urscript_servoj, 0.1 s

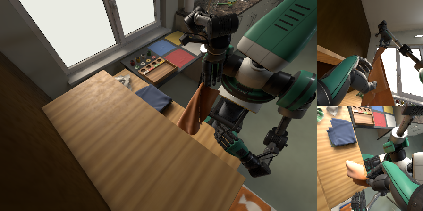R joints 163 25 -120 76 151 -116 -167, 411 -115 526, 34 34 -88, -76 -45 -47, 0, tips 16 47 123, 23 54 127, 4 48 125, -12 47 121, -28 49 109. L joints 29 14 -8 103 124 -70 -25, 429 25 339, -42 -90 -11, -49 33 -81, 38, tips 15 -20 124, 21 -73 125, 4 -73 125, -12 -73 122, -27 -76 109. Torso joints 225. Base. Camera 824 19 949, -41 -41 -81, -65 76 -6
servoj([2.8452, 0.4363, -2.0874, 1.3308, 2.6438, -2.0160, -2.9182]) # right
rq_move(255) # right
set_thumb([0.016, 0.047, 0.123]) # right
set_index([0.023, 0.054, 0.127]) # right
set_middle([0.004, 0.048, 0.125]) # right
set_ring([-0.012, 0.047, 0.121]) # right
set_little([-0.028, 0.049, 0.109]) # right
servoj([0.5087, 0.2443, -0.1477, 1.7950, 2.1729, -1.2190, -0.4381]) # left
rq_move(155) # left
set_thumb([0.015, -0.020, 0.124]) # left
set_index([0.021, -0.073, 0.125]) # left
set_middle([0.004, -0.073, 0.125]) # left
set_ring([-0.012, -0.073, 0.122]) # left
set_little([-0.027, -0.076, 0.109]) # left
set_torso([0.225])
set_base([0.000, 0.000, 0.0000])

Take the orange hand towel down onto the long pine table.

servoj([2.8460, 0.4367, -2.0868, 1.3317, 2.6427, -2.0160, -2.9195]) # right
set_thumb([0.022, 0.084, 0.098]) # right
set_index([0.018, 0.023, 0.111]) # right
set_middle([0.006, 0.035, 0.118]) # right
servoj([0.4821, 0.2141, -0.1021, 1.8490, 2.1693, -1.2091, -0.5400]) # left
set_thumb([0.015, -0.020, 0.125]) # left
set_middle([0.004, -0.074, 0.125]) # left
set_ring([-0.012, -0.074, 0.122]) # left
set_base([0.000, 0.000, -0.0001])
